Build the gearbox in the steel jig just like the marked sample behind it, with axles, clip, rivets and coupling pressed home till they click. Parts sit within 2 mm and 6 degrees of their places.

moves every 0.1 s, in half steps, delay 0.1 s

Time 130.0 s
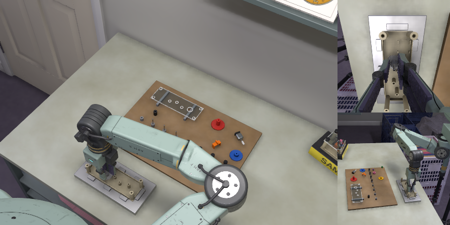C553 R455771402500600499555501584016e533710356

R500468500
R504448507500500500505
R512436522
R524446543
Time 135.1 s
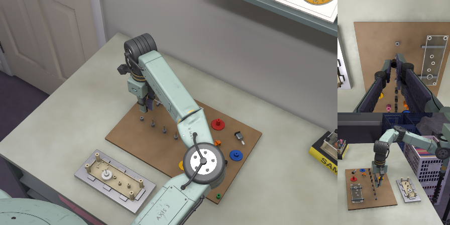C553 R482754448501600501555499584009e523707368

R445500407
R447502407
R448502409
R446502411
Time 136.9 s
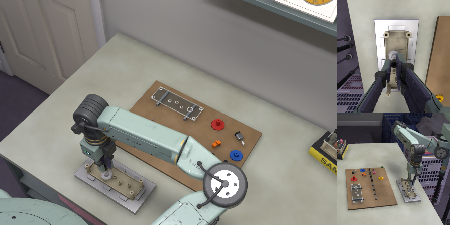C553 R455761402500600500555500584009e532704355

R502510499
R500514500
R500510500
hold
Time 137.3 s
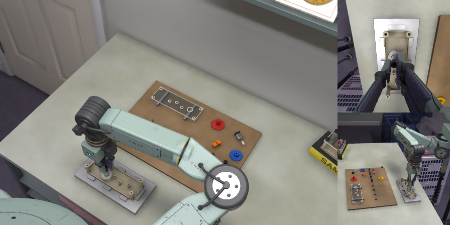C553 R455763402499600500555500584009e533706355

R500500500
hold
R500502500
R500514500
R500526500
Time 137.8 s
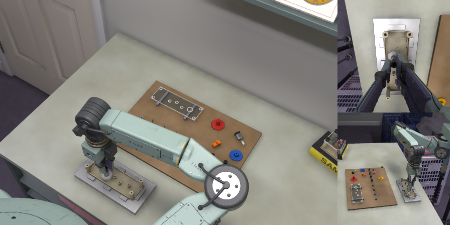C553 R455763402499600500555500584009e533706355

R500522500
hold
hold
hold
R500500500500500500510
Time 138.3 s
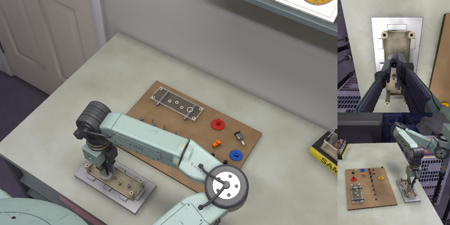C553 R455767402499600500555500584009e533708355

R500500500500500500506
hold
hold
R500488500
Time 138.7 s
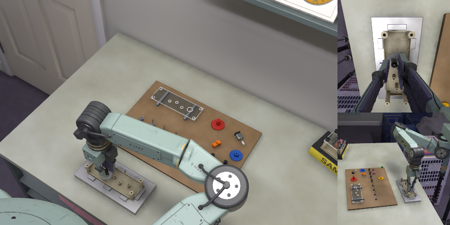C553 R455767402499600500555500584015e533708355

R501468502
R511456516
R529460538
R546474560
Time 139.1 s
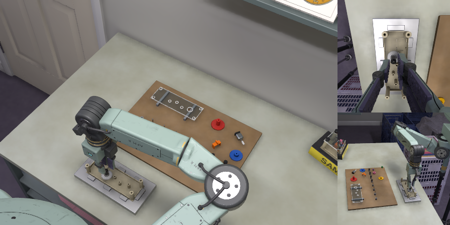C553 R456761403499600500555500584016e533705355

R556492576
R560504583
R561510585
R561512585
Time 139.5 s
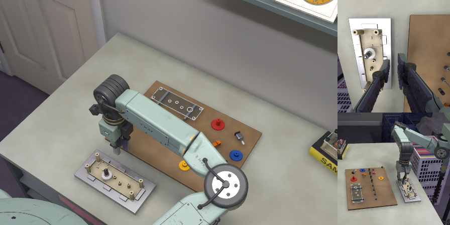C553 R467758418499600500555501584016e533707356

R560512583
R557512578
R553512570501500498500
R544510562
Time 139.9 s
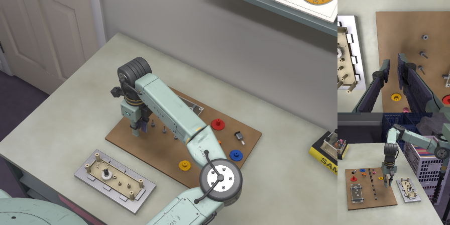C553 R480761435499600499555501584016e530710361

R538510554
R530512541
R523514531
R514510521
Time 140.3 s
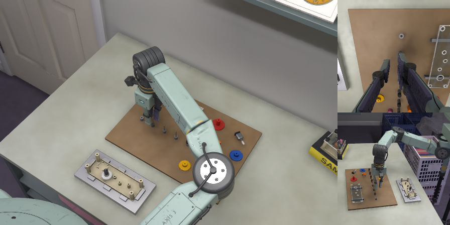C553 R488763446499600499555501584016e527712366

hold
R501502502
hold
hold
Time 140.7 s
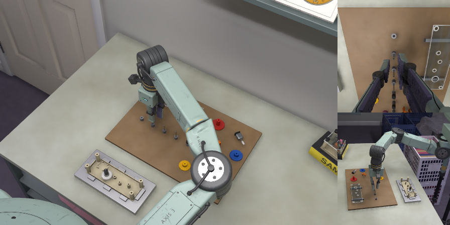C553 R490764449500600500555500584016e526713367

hold
R498510501
R498520501
R500528500
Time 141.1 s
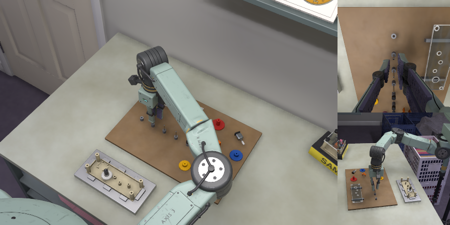C553 R490766449500600500555500584016e527714367

R500526500
R500516500
hold
hold
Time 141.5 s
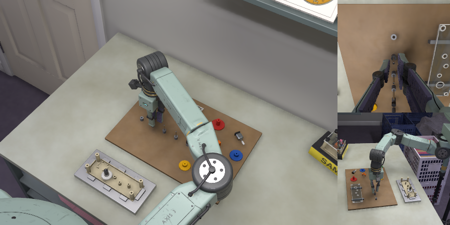C553 R490770449500600500555500584015e527716367

hold
hold
R500500500500500500484
hold
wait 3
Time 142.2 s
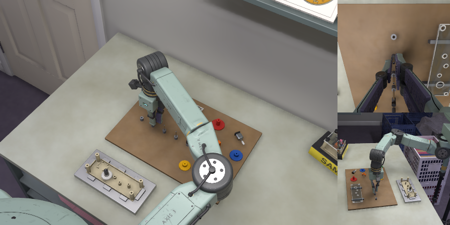C553 R490770449500600500555500584004e527716367

hold
hold
hold
R500488500
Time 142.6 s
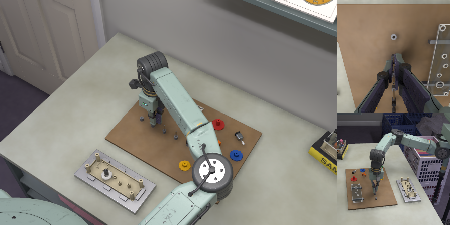C553 R490770449500600500555500584003e527716367

R500464500
R497440497
R496422493
R484422471
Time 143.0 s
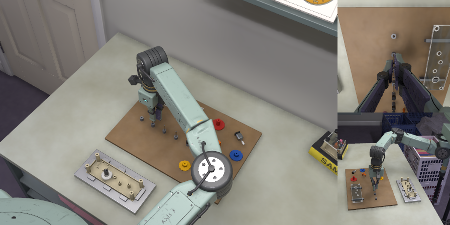C553 R490763449500600500555500584003e526713367

R467442441
R454466417e526482460
R451486406
R447498400
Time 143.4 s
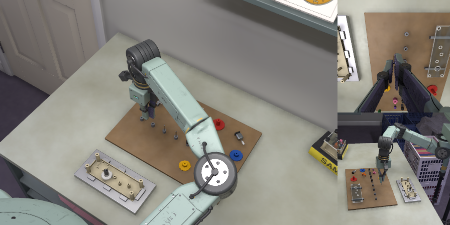C553 R484750438500600501555499584003e529706361

R446500401
R446502403
R447504405498500501500
R450512408
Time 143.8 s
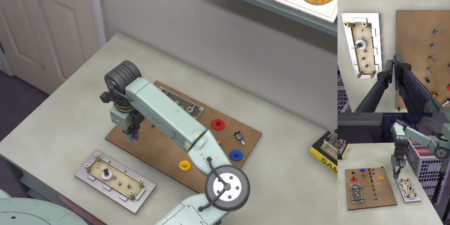C553 R471750415500600501555499584003e534702351

R456524417
R467538441
R484552471
R495554491
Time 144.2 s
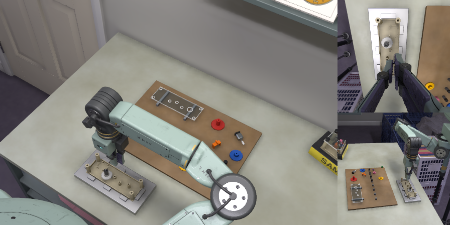C553 R463754401501600501555499584003e536702348

R499548498
R500530500
R499514498
hold
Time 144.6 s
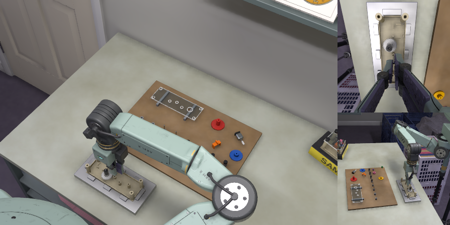C553 R463764400500600500555500584003e537706349

R500500500
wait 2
R501502502498500501500
R501504502
R501508502
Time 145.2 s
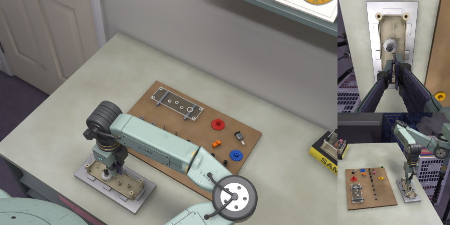C553 R463764400500600500555500584003e537707349

R500512500
R500510500
hold
hold
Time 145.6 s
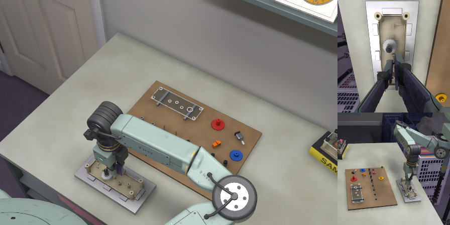C553 R463765400500600499555501584002e537707349

R500500500
R500492500
R500490500
hold
hold
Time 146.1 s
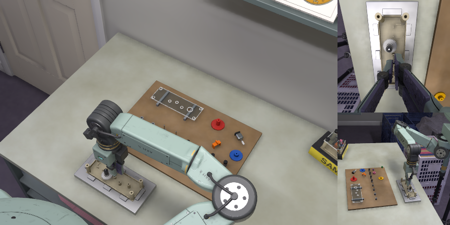C553 R463764400500600500555500584003e537707349

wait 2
R498502501
R498504501501500498500
R500510500
R499514498
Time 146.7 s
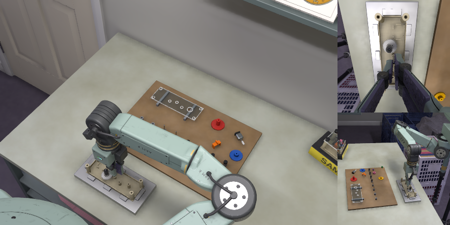C553 R462765400501600500555499584003e537706349

hold
R500508500
hold
hold
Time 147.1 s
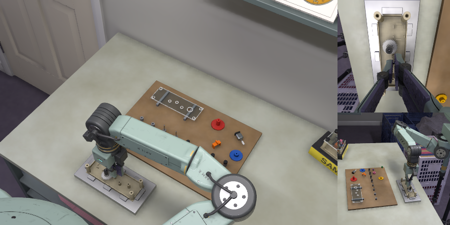C553 R462766400501600500555499584003e537707349

R500506500
R500512500
R500516500
R500518500
hold
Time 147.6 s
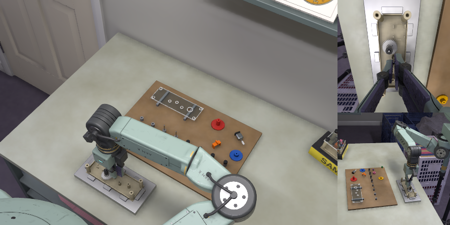C553 R462767400501600500555499584002e537707349

hold
R500510500
R500502500
R500498500
R500496500
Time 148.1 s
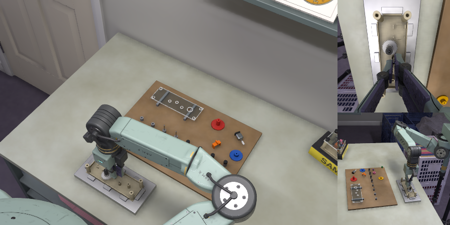C553 R462768400501600500555499584002e537707349

hold
hold
hold
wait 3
R500502500500500500510
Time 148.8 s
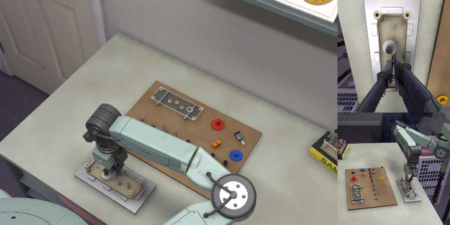C553 R462767400501600500555499584003e537707349

R500502500500500500507
hold
hold
R502496499500500500509
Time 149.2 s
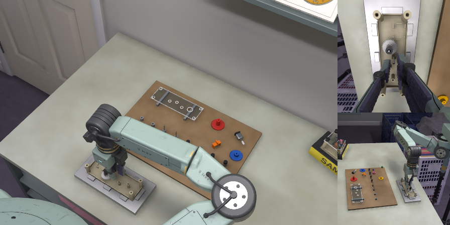C553 R462767400501600500555499584013e537707349

R502478499
R505458503
R529450508
R558456515
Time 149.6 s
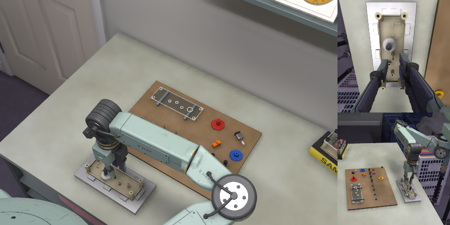C553 R463761400501600500555499584022e537705349

R584472520
R600486524
R605496527
R609500526500500500500
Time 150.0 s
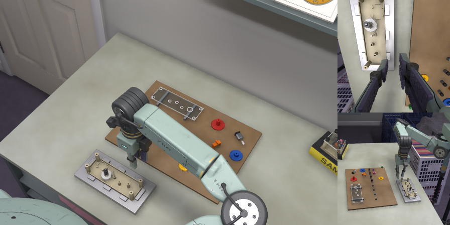C553 R485756405500600500555500584022e542707337

R607504526
R603508525
R589522523
R576536518e512532484
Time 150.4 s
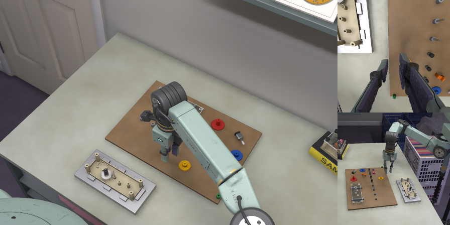C553 R506758410500600500555500584022e546712331

R551548513
R529552508
R512548505
R504538501
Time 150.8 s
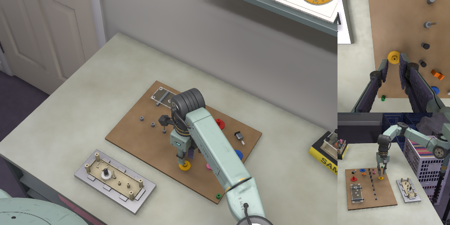C553 R514767412500600500555500584022e547717330

R500520500
hold
hold
hold
R500508500
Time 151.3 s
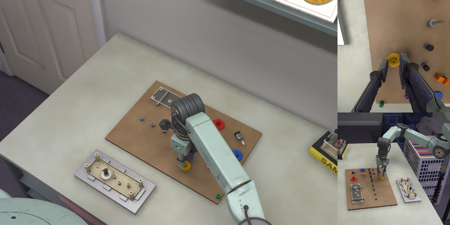C553 R514771412501600500555500584022e548719329

R500516500
R502520499
R502518499
R499510498501500502500
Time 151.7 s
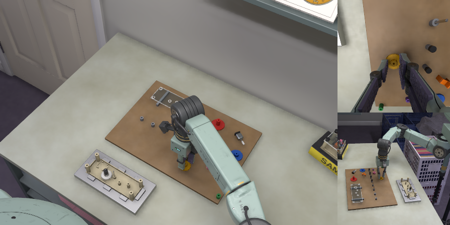C553 R514774412501600500555500584022e548721329

hold
R500500500
hold
hold
hold
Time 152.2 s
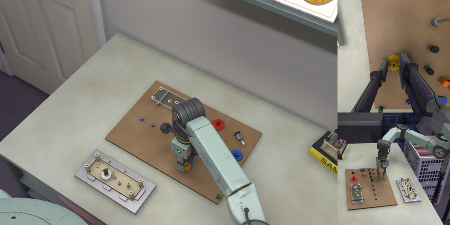C553 R514775412500600500555500584022e548722329

R500500500500500500478
hold
hold
hold
hold
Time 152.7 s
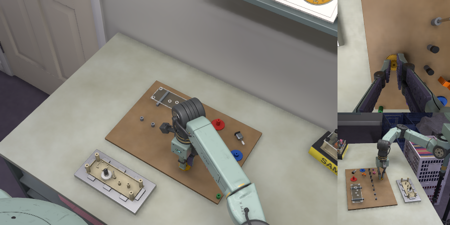C553 R514775412500600500555500584011e548722329

hold
hold
hold
R500488500
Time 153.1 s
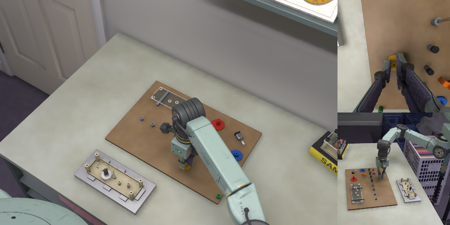C553 R514775412500600500555500584010e548722329

R500464500
R494440500
R482424497
R458424491
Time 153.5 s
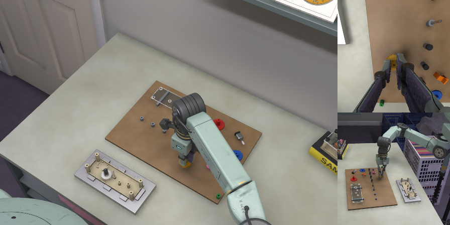C553 R514768412500600500555500584010e548718329

R429440482
R405462479
R394484478
R392496476
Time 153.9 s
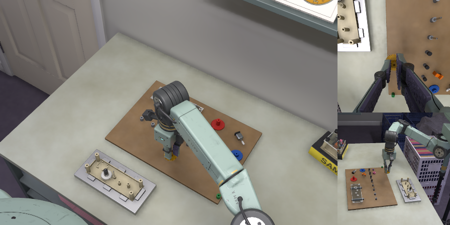C553 R497755408500600501555499584010e544709334

R389502475
R398502476
R407504480
R418510481
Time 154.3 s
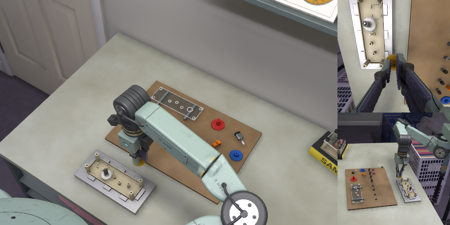C553 R477755404501600500555499584010e540705340

R431520484
R451526489
R474530495
R489524499
